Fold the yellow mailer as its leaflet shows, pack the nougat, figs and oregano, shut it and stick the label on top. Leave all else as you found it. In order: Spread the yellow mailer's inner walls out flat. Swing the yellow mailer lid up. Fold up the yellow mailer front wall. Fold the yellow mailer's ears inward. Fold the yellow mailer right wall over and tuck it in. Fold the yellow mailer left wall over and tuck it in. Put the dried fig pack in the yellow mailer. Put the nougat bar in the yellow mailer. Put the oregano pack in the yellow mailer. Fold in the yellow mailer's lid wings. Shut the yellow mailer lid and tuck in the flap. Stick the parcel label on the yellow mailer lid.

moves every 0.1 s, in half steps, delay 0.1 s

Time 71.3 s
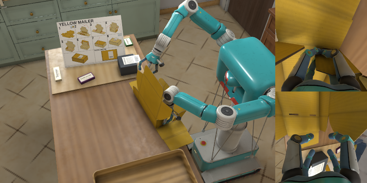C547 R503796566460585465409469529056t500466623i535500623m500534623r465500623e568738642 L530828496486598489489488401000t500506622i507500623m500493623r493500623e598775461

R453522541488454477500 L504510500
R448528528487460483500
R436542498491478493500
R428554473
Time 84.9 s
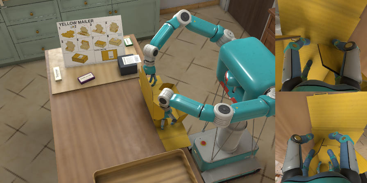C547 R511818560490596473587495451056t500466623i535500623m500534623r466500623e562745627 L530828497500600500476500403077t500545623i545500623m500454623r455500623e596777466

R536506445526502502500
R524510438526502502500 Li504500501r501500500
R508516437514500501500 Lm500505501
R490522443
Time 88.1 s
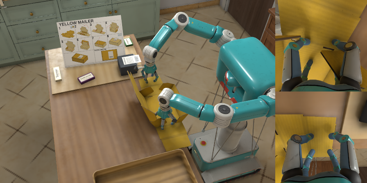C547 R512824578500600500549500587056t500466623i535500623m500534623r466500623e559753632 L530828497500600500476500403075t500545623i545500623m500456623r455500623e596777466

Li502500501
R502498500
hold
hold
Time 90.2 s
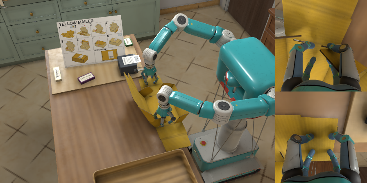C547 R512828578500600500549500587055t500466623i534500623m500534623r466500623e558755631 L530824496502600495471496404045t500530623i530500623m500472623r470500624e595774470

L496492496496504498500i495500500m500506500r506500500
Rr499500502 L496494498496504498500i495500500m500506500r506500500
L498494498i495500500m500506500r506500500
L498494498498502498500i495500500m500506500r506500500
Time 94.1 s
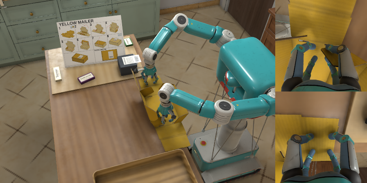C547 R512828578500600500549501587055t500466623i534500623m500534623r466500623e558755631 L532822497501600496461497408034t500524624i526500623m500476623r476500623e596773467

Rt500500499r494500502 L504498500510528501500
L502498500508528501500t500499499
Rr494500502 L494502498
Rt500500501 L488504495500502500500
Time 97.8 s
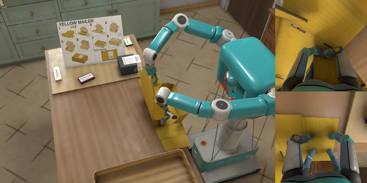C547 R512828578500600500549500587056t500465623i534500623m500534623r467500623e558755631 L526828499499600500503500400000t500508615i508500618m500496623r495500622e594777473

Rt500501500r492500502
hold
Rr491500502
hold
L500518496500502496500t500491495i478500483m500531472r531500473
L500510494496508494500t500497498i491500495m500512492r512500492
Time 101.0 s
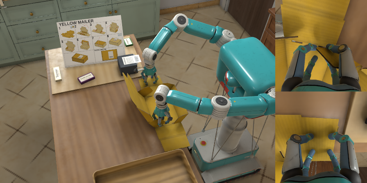C547 R512828578500600500549500587056t500466623i534500623m500534623r466500623e558755631 L526823494503600493468494405036t500527623i523500623m500477623r477500623e593774479

L492496499500500496500
L492496497500502496500t500498500i496500499m500503499r503500499
Lt500493498i490500496m500510496r510500496
L498498500500500498500t500493497i488500495m500511496r511500496
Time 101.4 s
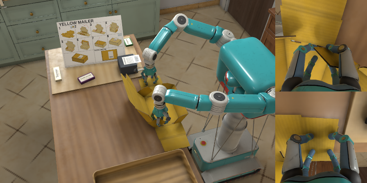C547 R512828578500600500549500587056t500466623i534500623m500534623r466500623e558755631 L525823493506600493467495406034t500526623i521500623m500478623r479500623e593774486

Li492500497m500507498r507500498
L498498502500500500500t500497499m500502500r502500500
Ri508500501 Lt500500501i501500501m500498501r498500501
Lm500498501r498500501
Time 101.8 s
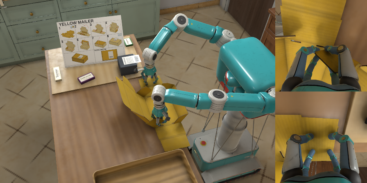C547 R512828578500600500549500587056t500466623i534500623m500534623r466500623e558755631 L525822493507600493467496406021t500521621i513500620m500487620r487500620e592774487

L500500500t500499500i501500501m500499501
Rr490500502 Lt500499500i501500501m500499501r498500501
L502500500t500504501i507500502m500493502r492500502
L504498502t500511501i516500502m500485502r484500502
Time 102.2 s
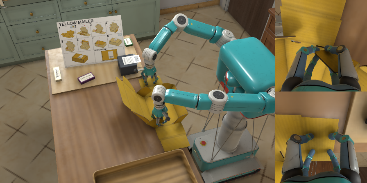C547 R512828578500600500549500587056t500466623i534500623m500534623r466500623e558755631 L525823493507600493467496406023t500521622i515500621m500485621r485500621e593774486

L506498502t500513501i519500502m500482502r482500502
Ri508500502 L508498501
L508498503502502500500i508500500m500492500
L506498504504506500500
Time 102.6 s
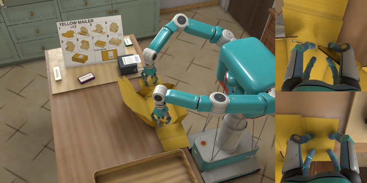C547 R512828578500600500549500587056t500466623i534500623m500534623r466500623e558755631 L526822493507600493467496406053t500534623i533500624m500468624r467500623e593774480

L509496507506512502500
L511494511508516503500
L511492509508518501500
L511492509508518501500
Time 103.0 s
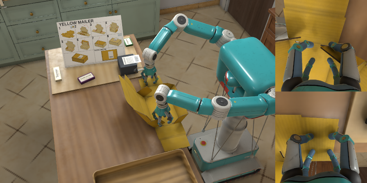C547 R512828578500600500549500587056t500466623i534500623m500534623r466500623e558755631 L529822495505600498458500409056t500535623i535500623m500466623r466500623e595773473

Rr489500502 L511492511508518503500
L509494509506514504500
hold
L500498502502502498500t500499499
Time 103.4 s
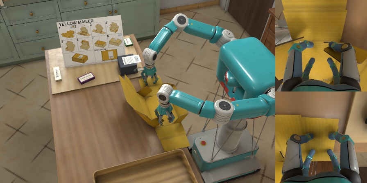C547 R512828578500600500549500587056t500466623i534500623m500534623r466500623e558755631 L531820497502600502447503415056t500535623i535500623m500466623r466500623e596773468

hold
L498498500500500500500
hold
hold
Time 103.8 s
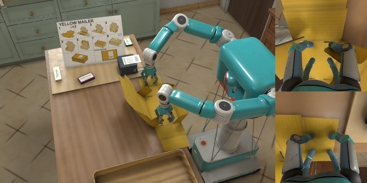C547 R512828578500600500549500587056t500466623i534500623m500534623r466500623e558755631 L531820497503600502447504415056t500535623i535500623m500466623r466500623e596773469

Lt500500501
Lt500501501i493500500m500507500r507500500
L496496498498500502500t500499500i494500499m500506499r506500499
L492492497498498502500t500488497i483500495m500517495r517500495
Ri509500502 L490492497498498502500t500475490i470500485m500530485r530500485
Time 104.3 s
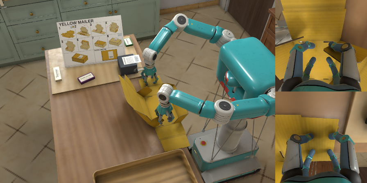C547 R512828578500600500549500587056t500466623i534500623m500534623r466500623e558755631 L530820497502600502448502415046t500532623i527500622m500473622r473500622e596772469

L490494499498498502500t500468483i462500474m500538474r538500474
L490494497498498504500t500478487i473500481m500527481r528500481
L490492497t500485493i483500491m500518490r518500490
L490490497498498504500t500491497i490500497m500511497r511500496
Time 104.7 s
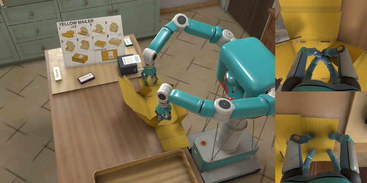C547 R512828578500600500549500587056t500466623i534500623m500534623r466500623e558755631 L528819496500600501449500414005t500512615i506500612m500494612r493500612e595772470

L490496499496498502500t500495499i494500499m500507499r507500498
Ri509500503r489500503 L490504497496496500500t500499500i498500500m500503500r504500499
L490512497494494500500t500504503i504500503m500497502r498500502
L488516497494492498500i504500504m500497503r498500503
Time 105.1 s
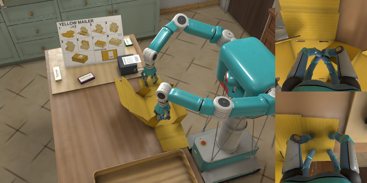C547 R512828577500600500550500587056t500466623i534500624m500534623r466500623e558755631 L526818496498600497452497413006t500511617i507500616m500492617r492500617e595771473

Ri509500502 L490516497496494498500t500504504i505500504m500496503r497500503
Rr489500502 L494508500t500504503i506500504m500495504r495500504
L498502500500498500500i504500503
Ri509500501
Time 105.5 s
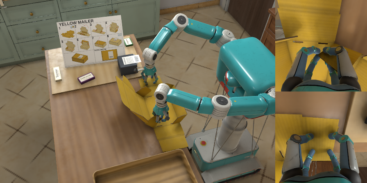C547 R512828577500600500550500587056t500466623i534500624m500534623r465500624e558755631 L525821495499600496454496411015t500516621i513500620m500488620r488500620e594772476

Lt500507502i509500502m500490502r490500502
Lt500507502m500491502
Lt500500501i499500501m500501501r501500501
L500498498496496498500t500495501i496500501m500503501r503500501
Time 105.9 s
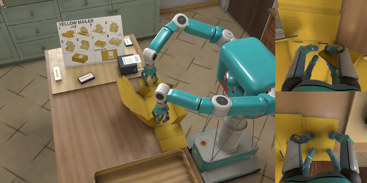C547 R512828577500600500549500587056t500466623i535500624m500534623r466500624e558755631 L525821495499600496455496411029t500522623i520500623m500480623r480500623e594772476

Ri508500501 L502498496494490498500t500499500m500504500
Rr489500501 L502498498492488499500i495500500m500505500r505500500
L504498496492488499500i494500500m500505500r505500500
L502498498494492498500i494500500m500505500r506500500
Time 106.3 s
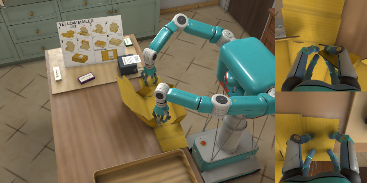C547 R512828577500600500549500587056t500466623i535500623m500534623r465500623e558755631 L525821494501600490462491408022t500521624i514500624m500486623r486500623e594772478

Li494500500m500505500r506500500
Rr490500502 Li494500500m500505500r506500500
Li493500500m500506500r506500500
Rr491500502 Li499500499m500506500r506500500
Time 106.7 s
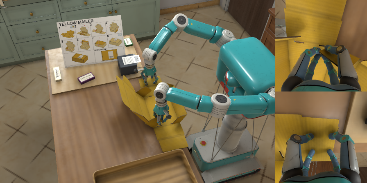C547 R512828577500600500549500587056t500466623i535500623m500534623r465500623e558755631 L526821494502599489463490408017t500522623i508500625m500491624r492500624e594772478

Lm500506499r505500499
L500500500t500490496i484500491m500514492r514500491
Lt500483492i475500484m500522483r523500483
Ri507500502 Lm500522484
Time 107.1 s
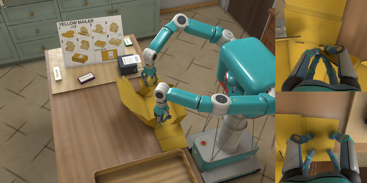C547 R512828577500600500549500587056t500466623i535500623m500534623r465500623e558755631 L526821494501599489463490408008t500514621i505500623m500493624r495500623e594772478

Rr491500503 Lt500491496i478500485m500522484
L504504502502498500500t500490495i474500481m500526481r525500481
Rr492500503 L508510503504496502500t500488492i471500476m500529476r529500476
L512518503508496503500t500487491i469500474m500531474r530500474
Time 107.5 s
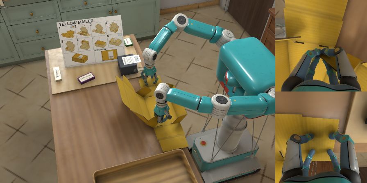C547 R512828577500600500549500587056t500466623i535500623m500534623r465500623e558755631 L526822494501600491465492407004t500511619i504500623m500493623r496500623e594773475

L514522503510496503500t500487492r531500474
L512524501510498503500
Rr491500502 L508526501510500501500m500531474
L504526502t500490494
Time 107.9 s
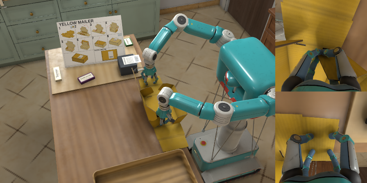C547 R512828577500600500549500587056t500466623i535500623m500534623r466500623e558755631 L529827494498600498466498406001t500508618i504500623m500493623r495500623e596776467

Ri506500501 L500524500502498500500
L500516500t500489493i469500472m500533472r532500472
Ri505500501 Lt500487491i466500468m500536468r534500467
Lt500485489i463500463m500538463r537500462
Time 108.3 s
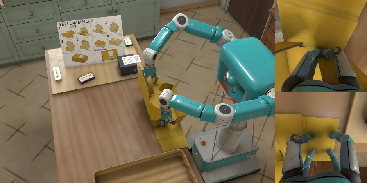C547 R512828577500600500549500587056t500466623i535500623m500534623r466500623e558755631 L529828495498600500467499406000t500507617i502500622m500494623r496500623e596776465

Lt500484487i463500460m500539460r538500459
Li463500460
Ri504500501 Lt500484488
Lt500487491i468500470m500534470r533500469
L498510500t500498499i489500491m500512491r512500491
L498504500t500510504i512500501m500492500r489500500
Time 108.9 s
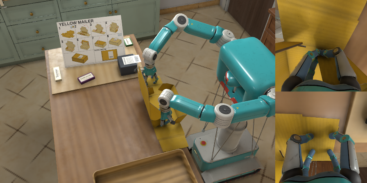C547 R512828577500600500549500587056t500466623i535500623m500534623r466500623e558755631 L529828494498600500467499406000t500507618i503500622m500493623r496500623e596776466

Ri503500501 L500498500t500522505i520500500m500484500r481500500
L500490502t500527505i526500501m500477501r474500501
L500488502t500522502i523500501m500477501r478500501
Ri503500502 Lm500486501
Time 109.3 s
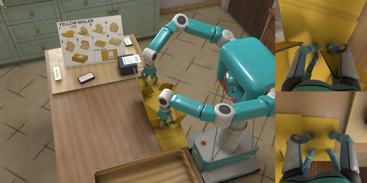C547 R512828577500600500549500587056t500466623i535500623m500534623r465500623e558755631 L529827495499600499467499406046t500533623i526500623m500474623r474500623e596776466

hold
L502498500t500502500m500498500
Lt500496500
L502498500
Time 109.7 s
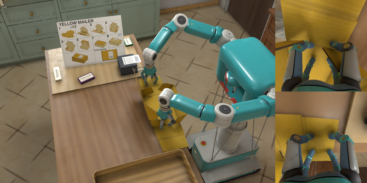C547 R512828578500600500549500587056t500466623i534500623m500534623r465500623e558755631 L530827495498600499467499406057t500538623i533500623m500467623r468500623e597776465

L500496502500502500500t500496500
Ri504500501r492500501 L498492500498504498500t500496499i492500498m500508498r508500498
L494484498498506498500t500490497i482500494m500518494r517500494
L492480499496506496500t500499500i501500500m500499500r498500500
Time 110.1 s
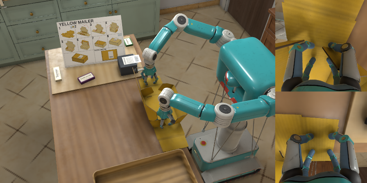C547 R512828578500600500549500587056t500466623i534500623m500534623r464500623e558755631 L529825494499600498464498407043t500531622i526500621m500474621r474500621e596775466

Rr493500502 L492480499496506496500t500502501i507500502r493500502
L492480497498508498500t500505502
Rr494500502 L495484490502518504500t500502501
L499488482507528512500
